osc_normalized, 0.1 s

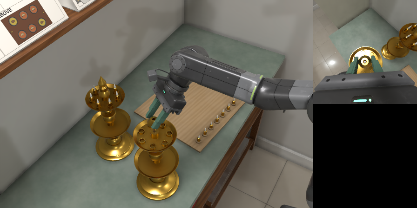R 612 -75 1150, 41 38 -83, 67 -74 0, 38. Base. Camera 346 550 1912, 26 -65 -72, -94 -34 -4

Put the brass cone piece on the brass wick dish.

[-0.003, 0.001, -0.026, 0.000, 0.000, 0.000, 1.00, 0.000, 0.000, 0.000]
